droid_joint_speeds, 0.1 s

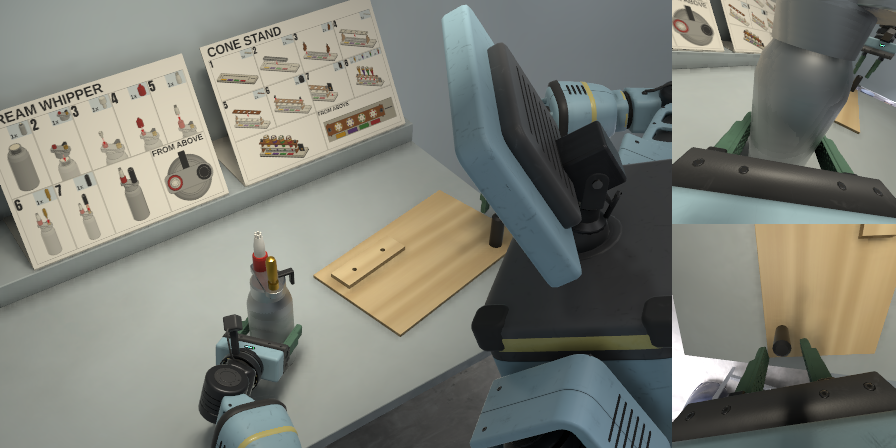R joints 126 104 -110 128 -98 85 -53, 299 -478 92, 1 0 -100, 98 -20 1, 44. L joints 70 15 -52 65 115 -51 102, 583 -51 67, 7 -97 -24, -100 -7 0, 76. Torso joints 433. Base. Camera 24 937 1227, 31 -71 -64, -92 -39 -2

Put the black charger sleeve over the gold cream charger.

[-0.22, -0.09, -0.20, -0.11, -0.15, -0.36, -0.03, 0.64, 0.00, 0.00, 0.00, 0.01, 0.00, 0.00, 0.00, 0.39, 0.000, 0.000, 0.000, 0.00]
